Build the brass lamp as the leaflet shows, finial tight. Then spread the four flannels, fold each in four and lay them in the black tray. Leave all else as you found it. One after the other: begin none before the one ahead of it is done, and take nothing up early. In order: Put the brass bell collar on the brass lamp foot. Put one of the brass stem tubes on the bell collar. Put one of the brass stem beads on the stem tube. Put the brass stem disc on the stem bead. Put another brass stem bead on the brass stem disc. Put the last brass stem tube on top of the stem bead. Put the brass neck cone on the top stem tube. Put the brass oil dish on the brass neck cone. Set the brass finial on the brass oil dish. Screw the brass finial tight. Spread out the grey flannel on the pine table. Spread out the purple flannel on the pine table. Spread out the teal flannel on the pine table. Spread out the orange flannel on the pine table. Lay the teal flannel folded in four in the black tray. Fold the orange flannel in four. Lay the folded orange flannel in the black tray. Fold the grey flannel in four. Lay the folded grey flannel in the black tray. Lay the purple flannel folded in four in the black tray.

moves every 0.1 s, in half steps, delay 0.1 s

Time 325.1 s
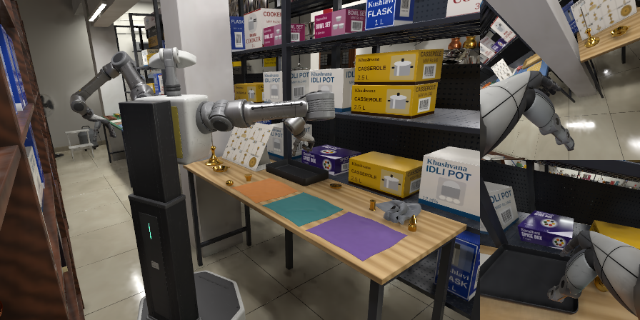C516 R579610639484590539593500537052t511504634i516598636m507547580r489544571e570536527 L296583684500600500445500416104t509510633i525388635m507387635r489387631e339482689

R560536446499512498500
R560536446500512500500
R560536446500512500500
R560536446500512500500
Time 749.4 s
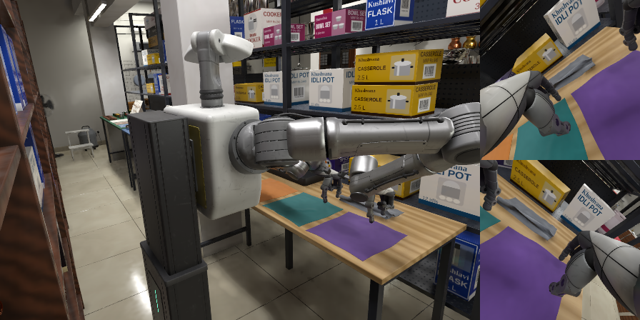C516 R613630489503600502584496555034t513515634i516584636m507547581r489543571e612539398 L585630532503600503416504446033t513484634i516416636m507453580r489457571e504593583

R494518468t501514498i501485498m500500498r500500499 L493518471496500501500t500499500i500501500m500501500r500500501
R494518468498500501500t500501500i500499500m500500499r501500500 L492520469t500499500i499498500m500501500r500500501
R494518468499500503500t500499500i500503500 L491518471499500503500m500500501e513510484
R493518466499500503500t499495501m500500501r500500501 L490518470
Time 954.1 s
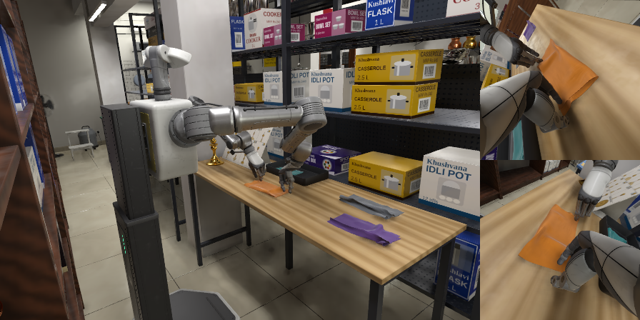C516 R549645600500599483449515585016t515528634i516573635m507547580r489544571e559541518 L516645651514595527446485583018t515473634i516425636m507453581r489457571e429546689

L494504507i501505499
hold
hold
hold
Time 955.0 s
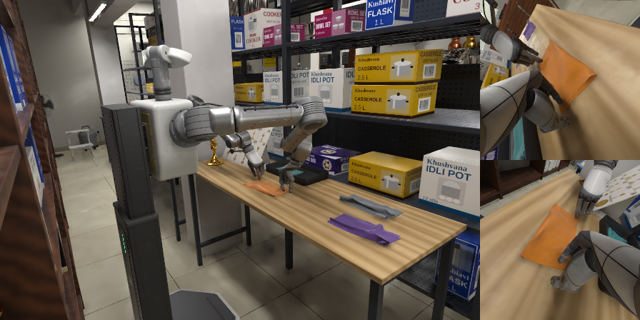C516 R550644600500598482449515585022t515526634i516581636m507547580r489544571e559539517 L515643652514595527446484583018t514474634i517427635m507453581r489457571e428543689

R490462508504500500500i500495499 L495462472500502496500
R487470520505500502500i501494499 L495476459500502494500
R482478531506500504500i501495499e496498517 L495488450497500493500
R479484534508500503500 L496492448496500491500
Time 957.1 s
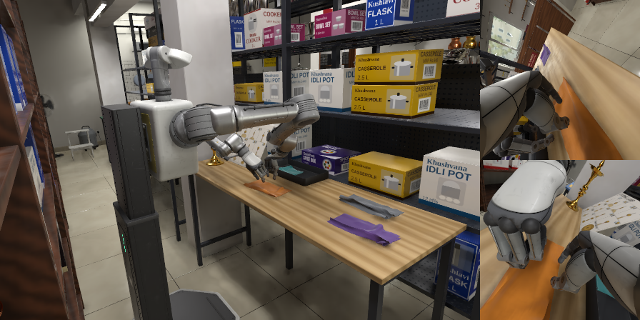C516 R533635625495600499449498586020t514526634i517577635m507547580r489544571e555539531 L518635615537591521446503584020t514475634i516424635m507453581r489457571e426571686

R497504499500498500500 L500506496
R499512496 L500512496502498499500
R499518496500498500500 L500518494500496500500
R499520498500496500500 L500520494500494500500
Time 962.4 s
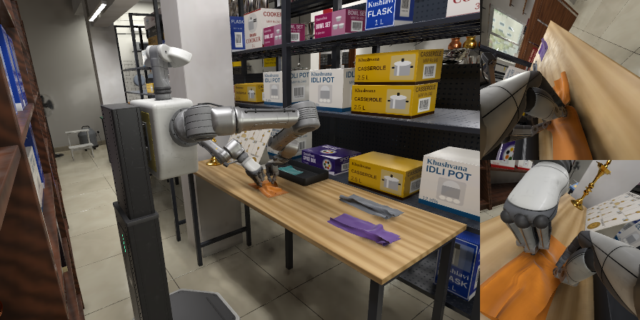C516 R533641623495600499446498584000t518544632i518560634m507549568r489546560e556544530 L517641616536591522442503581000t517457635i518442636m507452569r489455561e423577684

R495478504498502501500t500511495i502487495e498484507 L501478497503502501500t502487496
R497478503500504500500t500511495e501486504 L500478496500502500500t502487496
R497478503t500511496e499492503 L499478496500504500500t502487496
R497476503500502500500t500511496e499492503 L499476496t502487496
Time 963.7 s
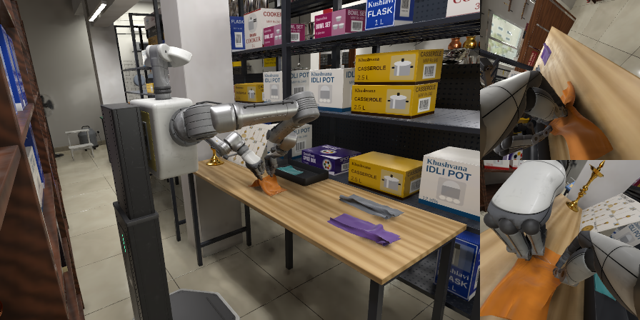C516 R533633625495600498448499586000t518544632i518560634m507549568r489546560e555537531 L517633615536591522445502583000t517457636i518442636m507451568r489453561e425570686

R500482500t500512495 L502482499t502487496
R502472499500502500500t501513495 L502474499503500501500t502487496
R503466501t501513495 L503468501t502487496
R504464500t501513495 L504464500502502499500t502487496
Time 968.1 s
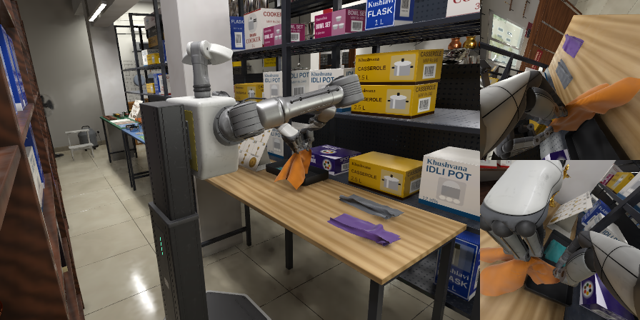C516 R586601627496600499452499588000t518544633i518559634m507549568r489546560e600523523 L570601617538589524447500584000t517457636i518442636m507451568r489453561e476540682

Rt501513495 Lt502487496 B525477499
Rt501513495 Lt502487496 B516485500
Rt501513495 Lt502487496
R491496499499500498500t501513495 Lt502487496
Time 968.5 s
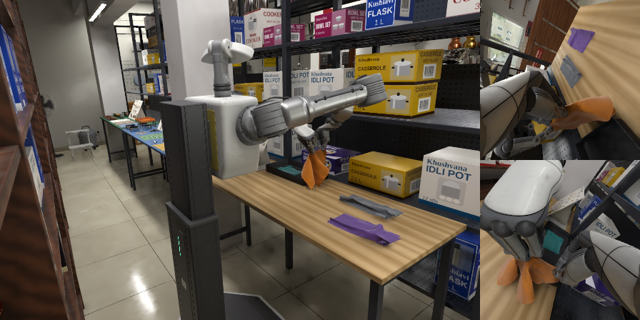C516 R599601625496600499452499588000t518544633i518559634m507549568r489546560e611523521 L584601614538589524447500585000t517457636i518442636m507451568r489453561e486540680

Rt501513495 Lt502487496
Rt501513495 Lt502487496
Rt501513495 Lt502487496
Rt501513495 Lt502487496
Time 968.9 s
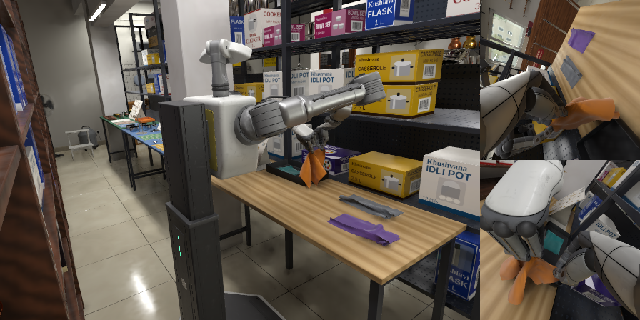C516 R598601625497600498452500588000t518544633i518559634m507549568r489546560e610523522 L582601615538589524447500585000t517457636i518442636m507451568r489453561e486540681

Rt501513495 Lt502487496
Rt501513495 Lt502487496
Rt501513495 Lt502487496
Rt501513495 Lt502487496
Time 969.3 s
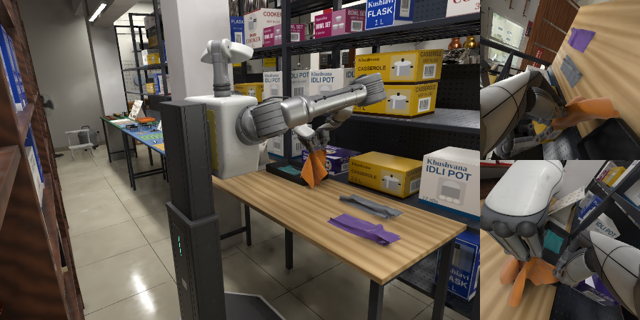C516 R598601625497600498452500588000t518544633i518559634m507549568r489546560e610523522 L583601615538589524447500585000t517457636i518442636m507451568r489453561e486540680

Rt501513495 Lt502487496
Rt501513495 Lt502487496
Rt501513495 Lt502488496
Rt501513495 Lt502488496
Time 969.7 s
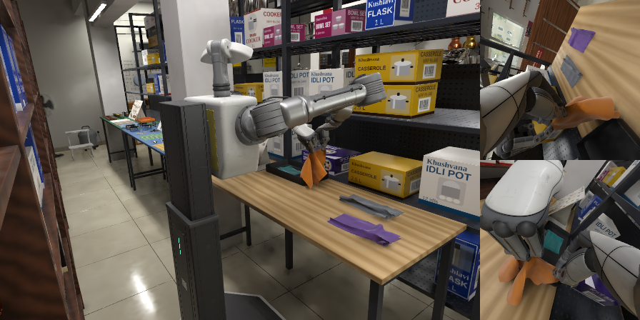C516 R598601625497600498452500588000t518544633i518559634m507549568r489546560e610523522 L583601615538589524447500585000t517457636i518442636m507451568r489453561e486540680

Rt501513495 Lt502487496
Rt501513495 Lt502487496
Rt501513495 Lt502487496
Rt501513495 Lt502487496
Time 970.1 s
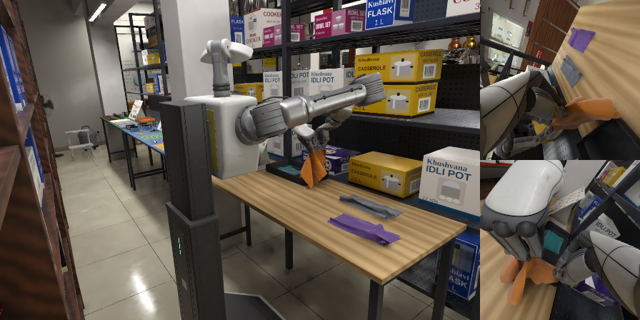C516 R598601625497600498452500588000t518544633i518559634m507549568r489546560e610523522 L583601615538589524447500585000t517457636i518442636m507451568r489453561e486540680

Rt501513495 Lt502487496
Rt501513495 Lt502487496
Rt501513495 Lt502487496
Rt501513495 Lt502487496
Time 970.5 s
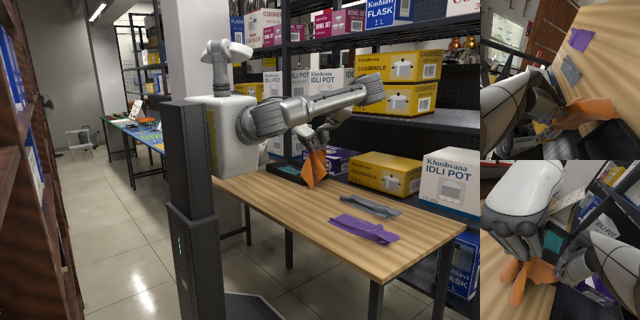C516 R598601625497600498452500588000t518544633i518559634m507549568r489546560e610523522 L583601615538589524447500585000t517457636i518442636m507451568r489453561e486540680

Rt501513495 Lt502487496
Rt501513495 Lt502487496
Rt501513495 Lt502487496
Rt501513495 Lt502487496
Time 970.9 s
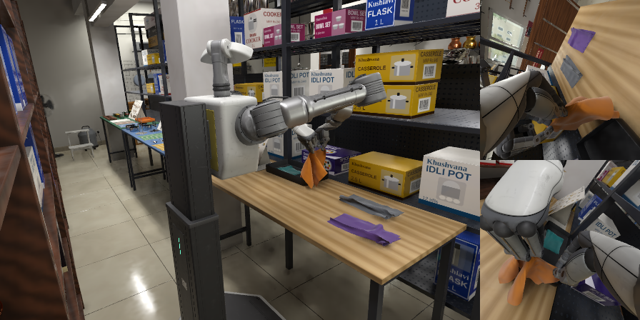C516 R598601625497600498452500588000t518544633i518559634m507549568r489546560e610523522 L583601615538589524447500585000t517457636i518442636m507451568r489453561e486540680

Rt501513495 Lt502487496
Rt501513495 Lt502487496
Rt501513495 Lt502487496
Rt501513495 Lt502487496
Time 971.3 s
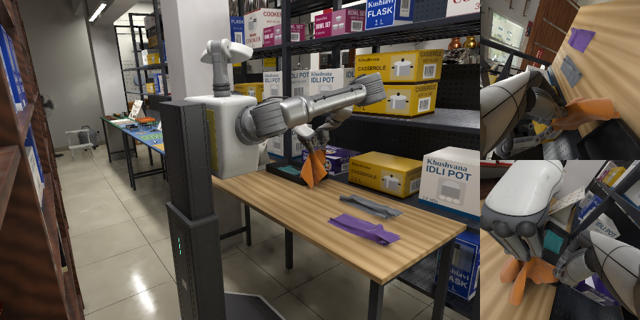C516 R598601625497600498452500588000t518544633i518559634m507549568r489546560e610523522 L583601615538589524447500585000t517457636i518442636m507451568r489453561e486540680

Rt501513495 Lt502487496
Rt501513495 Lt502487496
Rt501513495 Lt502487496
Rt501513495 Lt502487496
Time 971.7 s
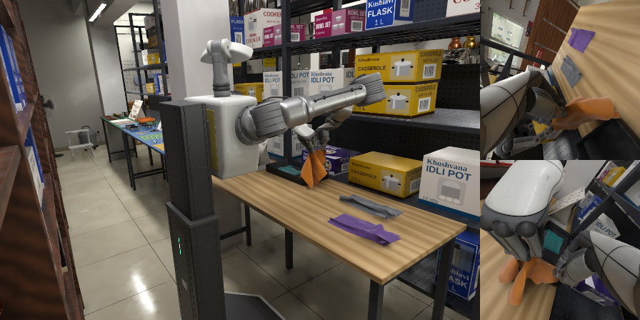C516 R598601625497600498452500588000t518544633i518559634m507549568r489546560e610523522 L583601615538589524447500585000t517457636i518442636m507451568r489453561e486540680

Rt501513495 Lt502487496
Rt501513495 Lt502487496
Rt501513495 Lt502488496
Rt501513495 Lt502488496
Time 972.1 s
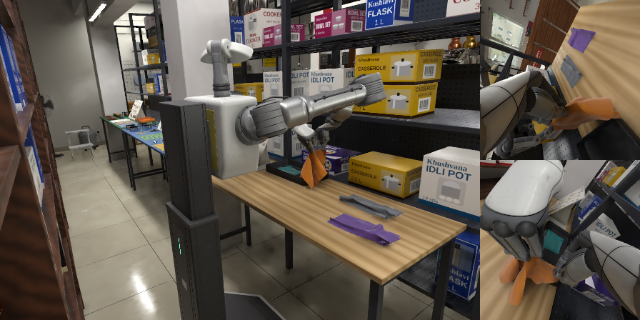C516 R598601625497600498452500588000t518544633i518559634m507549568r489546560e610523522 L583601615538589524447500585000t517457636i518442636m507451568r489453561e486540680

Rt501513495 Lt502487496
Rt501513495 Lt502487496 B498500500
Rt501513495 Lt502487496 B488501500
Rt501513495 Lt502487496 B473502500
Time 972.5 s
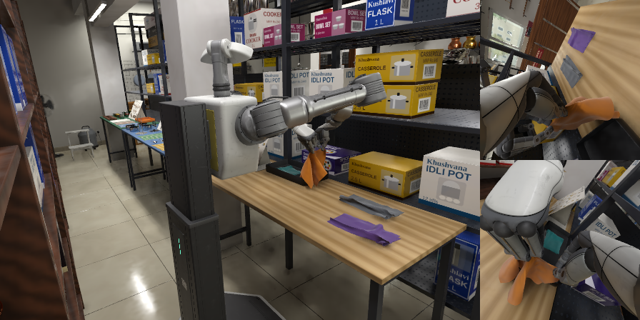C516 R598601625497600498452500588000t518544633i518559634m507549568r489546560e609523521 L582602615538589524447500585000t517457636i518442636m507451568r489453561e484540680

Rt501513495 Lt502487496 B459504500
Rt501513495 Lt502487496 B450505501
Rt501513495 Lt502487496 B445505501
Rt501513495 Lt502487496 B445504500
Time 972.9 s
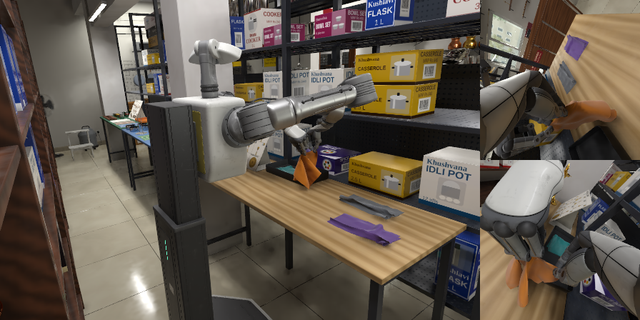C516 R580601616497600498452500588000t518544633i518559634m507549568r489546560e590523511 L565601606538589524446500584000t517457636i518442636m507451568r489453561e465540670

Rt501513495 Lt502487496 B449504500
Rt501513495 Lt502487496 B459504500
Rt501513495 Lt502487496 B473503500
Rt501513495 Lt502487496 B488501500
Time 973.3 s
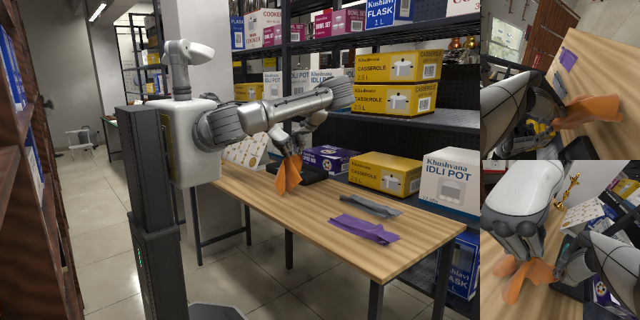C516 R562601606497600498452500588000t518544633i518559634m507549568r489546560e574524503 L547601596539589524447500585000t517457636i518442636m507451568r489453561e449540661

Rt501513495 Lt502487496
Rt501513495 Lt502487496
Rt501513495 Lt502487496
Rt501513495 Lt502487496
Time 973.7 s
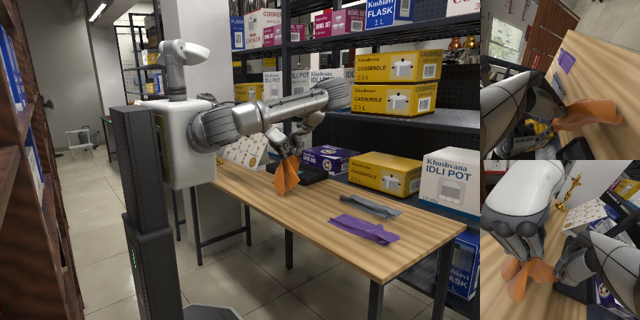C516 R562602606496600498452500588000t518544633i518559634m507549568r489546560e574524503 L547602596538589524446500584000t517457636i518442636m507451568r489453561e449540661

Rt501513495 Lt502487496
Rt501513495 Lt502487496
Rt501513495 Lt502487496
Rt501513495 Lt502487496
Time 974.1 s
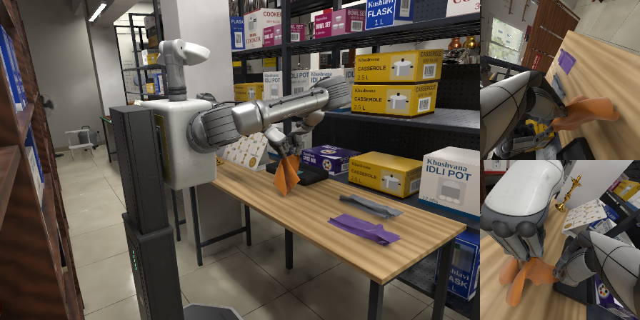C516 R561601606497600498452500588000t518544633i518559634m507549568r489546560e574523502 L546601596538589524446500584000t517457636i518442636m507451568r489453561e449540661

Rt501513495 Lt502487496
Rt501513495 Lt502488496
Rt501513495 Lt502488496
Rt501513495 Lt502487496
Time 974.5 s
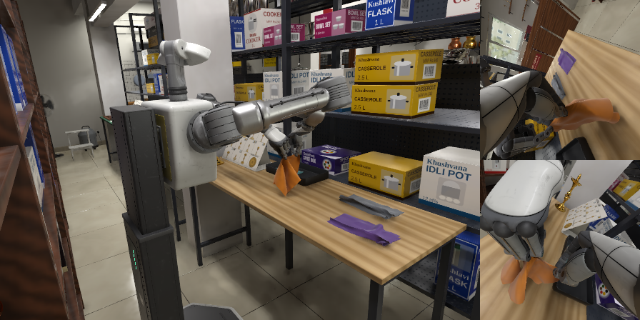C516 R561601606497600498452500588000t518544633i518559634m507549568r489546560e574523502 L546601596538589524446500584000t517457636i518442636m507451568r489453561e449540661

Rt501513495 Lt502487496
Rt501513495 Lt502487496
Rt501513495 Lt502487496
Rt501513495 Lt502487496
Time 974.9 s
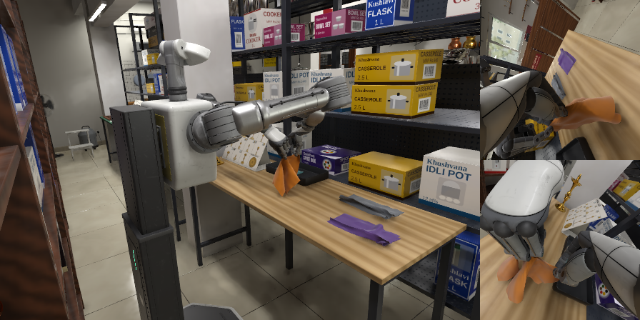C516 R561601606497600498452500588000t518544633i518559634m507549568r489546560e574523502 L546601596538589524446500584000t517457636i518442636m507451568r489453561e449540661

Rt501513495 Lt502487496
Rt501513495 Lt502487496
Rt501513495 Lt502487496
Rt501513495 Lt502487496
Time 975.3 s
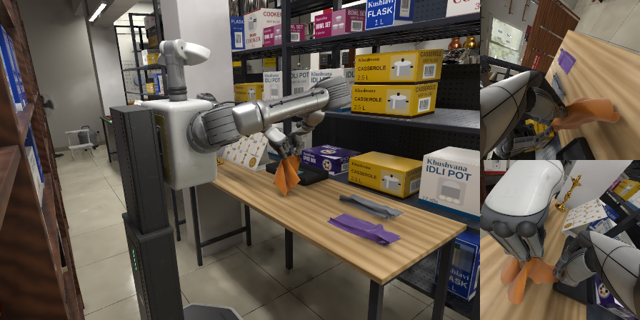C516 R561601606497600498452500588000t518544633i518559634m507549568r489546560e574523502 L546601596538589524446500584000t517457636i518442636m507451568r489453561e449540661

Rt501513495 Lt502487496
Rt501513495 Lt502487496
Rt500509496i502490496m500499502r500500501 Lt502487496
Rt499499499i500500499m500498504r500498505 Lt502487496
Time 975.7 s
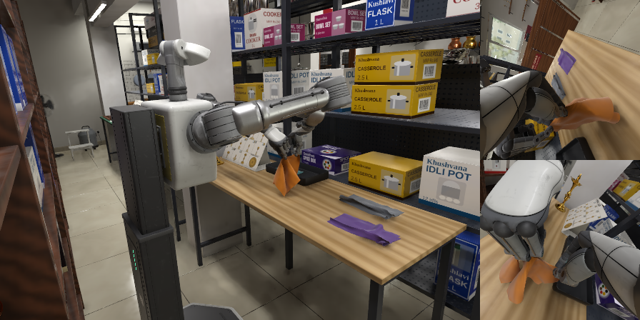C516 R561601606497600498452500588000t518544633i518559634m507549568r489546560e574523502 L546601596538589524446500584000t517457636i518442636m507451568r489453561e449540661

Rt498489501i499509501m500497508r500500507 Lt502487496
Rt498487502i499512502m500499507r500498509 Lt502487496
Rt498488502i499511502r500499506 Lt502487496
Rt499494501i499505501m500500502r500498504 Lt502488496
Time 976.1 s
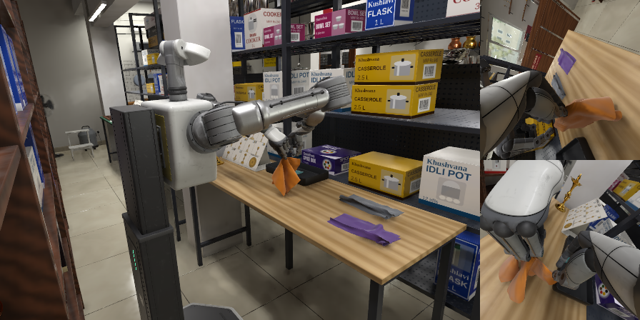C516 R561601606497600498452500588008t516533634i517569635m507546576r489544569e574523502 L546601596538589524446500584000t517457636i518442636m507451568r489453561e449540661

Rm500500502 Lt502488496
Rm500500502 Lt502488496
Rm500500502 Lt502487496
Rt500501500m500500502 Lt502487496
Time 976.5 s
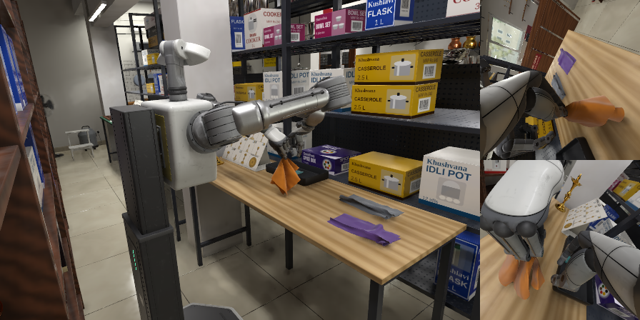C516 R561601606497600498452500588013t515529634i516572636m507546578r489543571e574523502 L546601596538589524446500584000t517457636i518442636m507451568r489453561e449540661

Rm499501502 Lt502487496
Lt502487496
Lt502487496
Lt502487496
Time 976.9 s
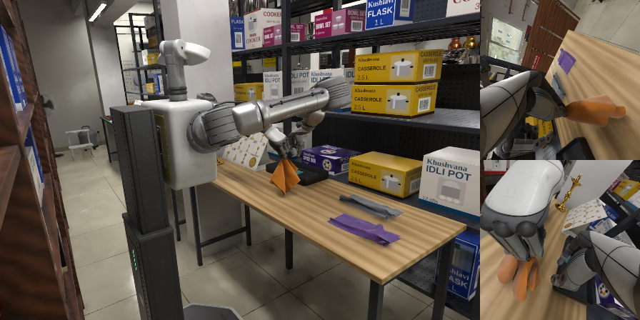C516 R561601606497600498452500588013t515530634i516572636m506547580r489543571e574523502 L546601596538589524446500584000t517457636i518442636m507451568r489453561e449540661

Lt502487496
Lt502487496
Lt502487496
Lt502487496
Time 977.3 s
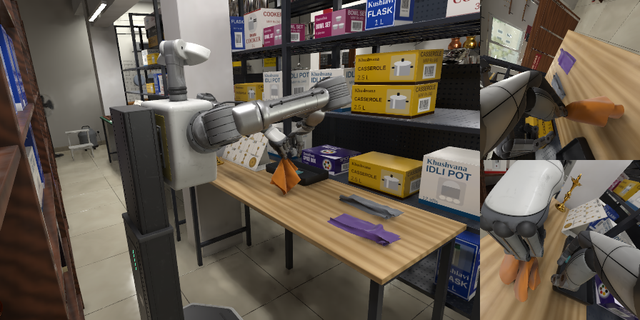C516 R561601606497600498452500588013t515530634i516572636m506547580r489543571e574523502 L546601596538589524446500584000t517457636i518442636m507451568r489453561e449540661

Lt502487496
Lt502487496
Lt502487496
Rt500499500 Lt502487496
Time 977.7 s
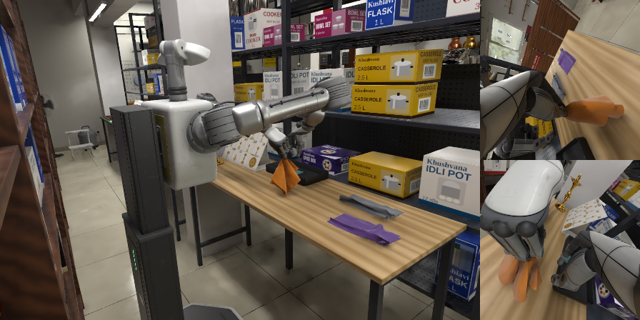C516 R561601606497600498452500588013t515530634i516572636m506547580r489543571e574523502 L546601596538589524446500584000t517457636i518442636m507451568r489453561e449540661

R510494494499506503500t499495500i500504500 L499496498t502488496
R525488492498512505500t499492500i500507500 L498492501499498503500t502488496
R539482489497518510500t499491500i500509500 L498486501497496503500t502487496
R548480485496524512500 L499482503497496503500t502487496
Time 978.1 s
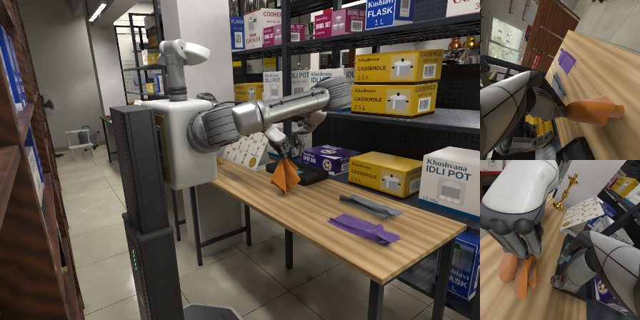C516 R565600605494600497457500590021t514525634i517576636m506547580r489543571e574523500 L546600596537590524446500584000t517457636i518442636m507451568r489453561e449538661

R545486478495528515500 L499482503497496503500t502487496
R535496473498528516500 L499482503497496503500t502487496
R524506469498528516500e508504471 L499482503498494505500t502487496
R516514466498530518500e508502471 L499482503498494505500t502487496
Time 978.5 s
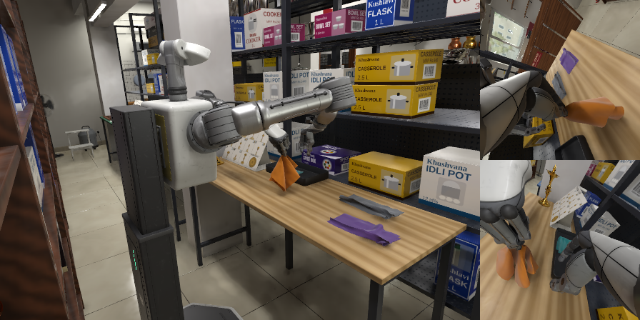C516 R574598601481598497477498597028t514520634i517581636m506547580r489543571e576523494 L546597597534591523443501582000t517457636i518442636m507451568r489453561e448535661

R513516463500530517500e508502467 L500484504497496503500t502487496
R511518461500528517500 L501482504497496503500t502487496
R509518462500528517500 L501482504497494503500t502487496
R509520462498530518500 L501482504498494505500t502488496
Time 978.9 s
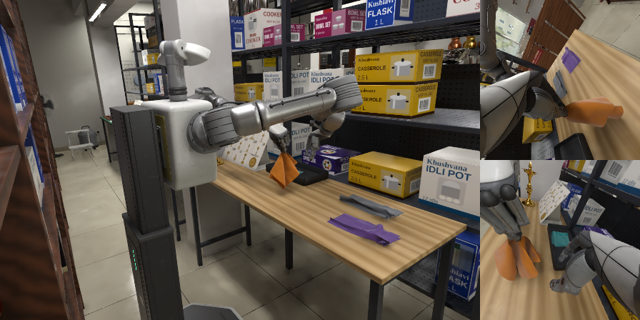C516 R576602593468595503500497600028t514520634i517581636m506547580r489543571e578523485 L546593598530593522440501580000t517457636i518442636m507451568r489453561e448531661

R509520462498530518500 L501482504498494505500t502488496
R508520465501528519500 L501482504497494503500t502487496
R502522467503528518500 L502484506495494504500t502487496
R495520472505528517500 L504484505495492504500t502487496
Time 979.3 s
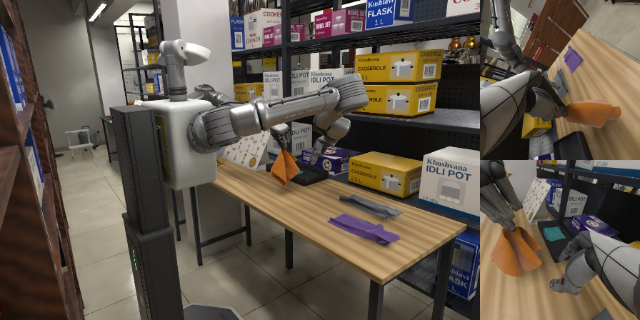C516 R578607586456589511522499597028t514520634i517581636m506547580r489543571e578523478 L546590600526594521436501577000t517457636i518442636m507451568r489453561e448528660

R489520478507528517500 L504482505497492503500t502487496
R484522482508528516500 L502482506498494505500t502487496
R483524483511528517500 L502482506496494506500t502487496
R481522486511528517500 L502482506495494504500t502488496
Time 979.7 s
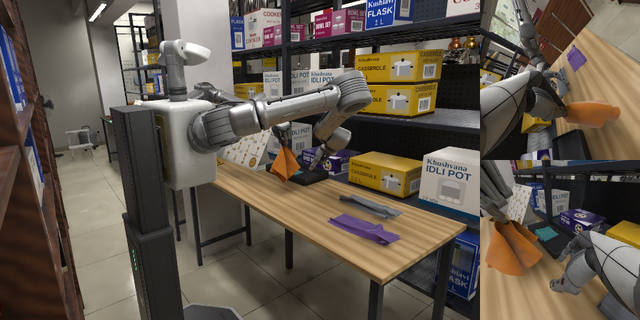C516 R576611582449582527543497590028t514520634i517581636m506547580r489543571e578519475 L547587601521596519432500573000t517457636i518442636m507451568r489453561e449525660

R481524484509528518500 L505484507497494503500t502488496
R481522484508528516500 L505484507497494503500t502488496
R481524484510528515500e503514507 L502484506496494506500t502487496
R481522486510528515500e506524498 L502482506496492506500t502487496
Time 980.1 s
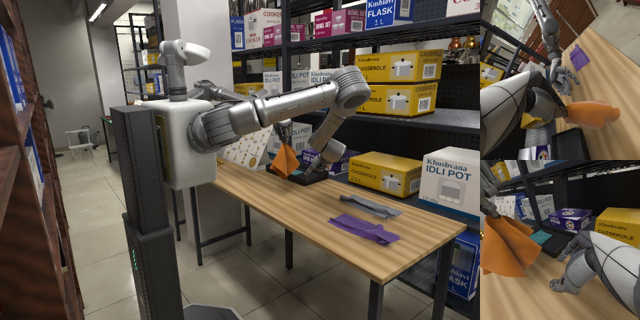C516 R572616579447572544562498579028t514520634i517581636m506547580r489543571e578518477 L548584603517597517429500570000t517457636i518442636m507451568r489453561e449522659

R484518487508522514500e506524498 L503484503497494503500t502487496
R487512490506516510500 L503490501498496501500t502487496
R491506495 L500494500t502487496
R495502498501502502500 Lt502487496
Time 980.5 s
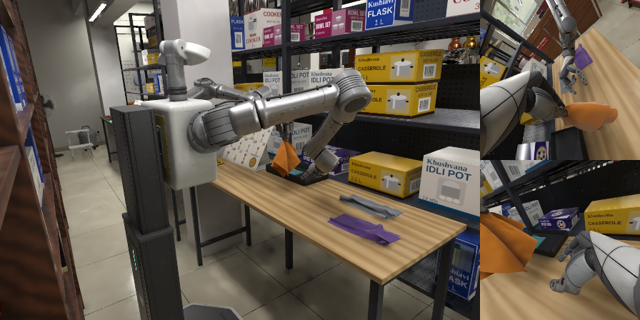C516 R569620577448564556573500568028t514520634i517581636m506547580r489543571e578521477 L549581604514598515426500567000t517457636i518442636m507451568r489453561e449521659

Lt502488496
L497498499t502488496
Lt502488496
Lt502487496
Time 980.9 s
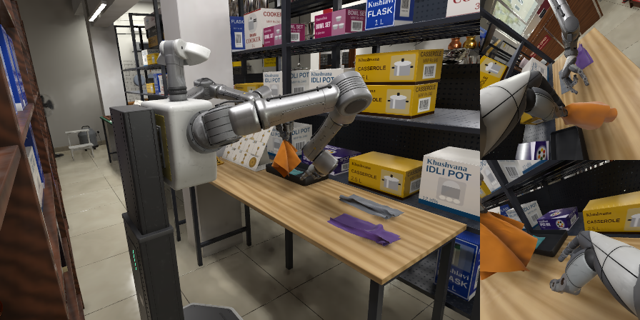C516 R569620578448564556573500568028t514520634i517581636m506547580r489543571e578521477 L549581604514598515426500567000t517457636i518442636m507451568r489453561e449521659

Lt502487496
Lt502487496
Lt502487496
Lt502487496
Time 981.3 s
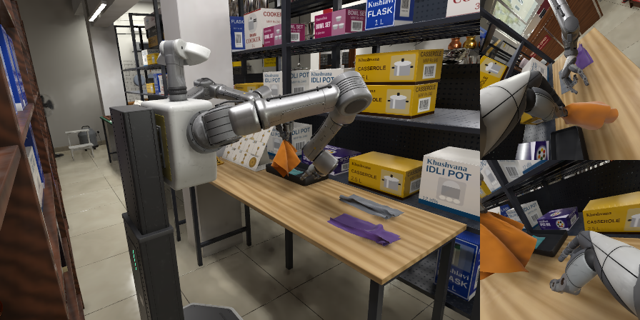C516 R569620578448564556573500568028t514520634i517581636m506547580r489543571e578521477 L549581604514598515426500567000t517457636i518442636m507451568r489453561e449521659

Lt502487496
Lt502488496
Lt502488496
Lt502487496
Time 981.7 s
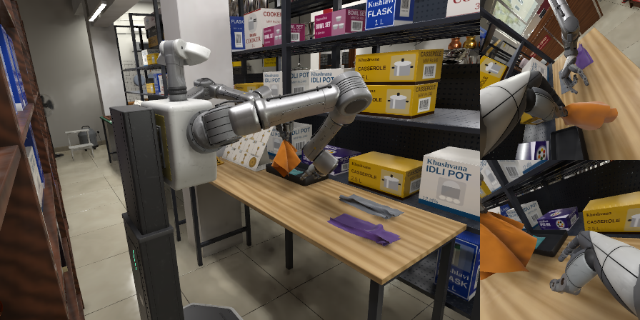C516 R569620578448564556573500568028t514520634i517581636m506547580r489543571e578521477 L549581604514598515426500567000t517457636i518442636m507451568r489453561e449521659

Lt502487496
Lt502487496
Lt502487496
Lt502488496
